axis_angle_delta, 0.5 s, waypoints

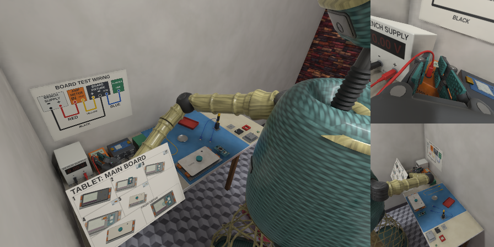R 925 -98 77, 95 -31 -9, -31 -95 0, 23. Base. Camera 327 486 853, 18 -79 -59, -97 -25 4

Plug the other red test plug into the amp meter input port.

position: -0.5 0.2 0.1; rotation: 0.32 0.95 -0.01 1.5; gripper: 2.9
base: 0.0 0.0 0.0
